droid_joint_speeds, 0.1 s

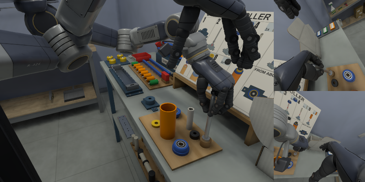R joints -65 82 49 100 -70 -98 -24, 491 -57 307, 0 0 -100, 100 0 0, 96, tips 15 -12 123, 21 106 124, 4 106 125, -13 107 122, -28 104 102. L joints 28 70 -72 85 65 -68 5, 552 25 137, 0 -1 -100, -68 73 -1, 3, tips 16 -38 124, 24 -53 125, 6 -58 125, -10 -40 59, -21 -40 53. Torso joints 601. Base. Camera 379 -351 412, -4 88 -48, 100 1 -7

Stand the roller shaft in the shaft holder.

[0.00, 0.00, 0.00, 0.00, 0.00, 0.00, 0.00, 0.00, 0.000, 0.000, 0.000, 0.000, 0.000, 0.000, 0.000, 0.000, 0.000, 0.000, 0.000, 0.000, 0.000, 0.000, 0.000, 0.02, 0.19, 0.19, 0.10, 0.19, -0.25, 0.00, 1.00, 0.000, 0.000, 0.000, 0.000, 0.000, 0.000, 0.000, 0.000, 0.000, 0.000, 0.000, 0.000, 0.000, 0.000, 0.000, 0.000, 0.000, 0.000, 0.00]
